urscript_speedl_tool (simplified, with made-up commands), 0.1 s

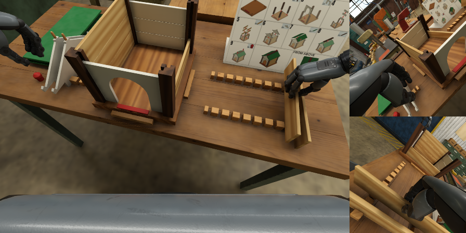R 404 453 348, 0 100 0, -97 0 25, 3, tips 16 35 123, 24 55 126, 6 55 124, -13 54 122. L -381 305 360, 0 100 0, -42 0 -91, 22, tips 17 -27 124, 25 -66 125, 6 -66 124, -14 -66 121. Base. Head 0 60. Camera 546, 0 87 50, 100 0 0

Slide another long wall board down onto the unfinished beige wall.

right: speedl(in_tool([-0.009, 0.153, -0.136, -0.14, -0.01, -0.04]), a=5)
right: rq_move(255)
right: set_thumb([0.000, 0.000, 0.000])
right: set_index([0.000, 0.000, 0.000])
right: set_middle([0.000, 0.000, 0.000])
right: set_ring([0.000, 0.000, 0.000])
left: speedl(in_tool([0.000, 0.000, 0.000, 0.00, 0.00, 0.00]), a=5)
left: rq_move(196)
left: set_thumb([0.000, 0.000, 0.000])
left: set_index([0.000, 0.000, 0.000])
left: set_middle([0.000, 0.000, 0.000])
left: set_ring([0.000, 0.000, 0.000])
set_base([0.000, 0.000, 0.00])
set_head([0.00, 0.00])
